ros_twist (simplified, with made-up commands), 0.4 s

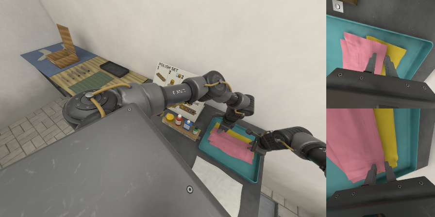R 673 -86 36, 26 8 -96, 92 27 27, 24. L 621 99 36, 0 0 -100, 96 28 0, 24. Base. Camera 97 60 709, 39 49 -78, 79 -62 0

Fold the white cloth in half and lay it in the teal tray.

right_twist: {linear: {x: 0.055, y: 0.018, z: 0.022}, angular: {x: 0.00, y: 0.00, z: 0.00}}
right_gripper: {position: 0.024}
left_twist: {linear: {x: 0.055, y: 0.016, z: 0.022}, angular: {x: 0.00, y: 0.00, z: 0.00}}
left_gripper: {position: 0.024}
cmd_vel: {linear: {x: 0.000, y: 0.000}, angular: {z: 0.000}}
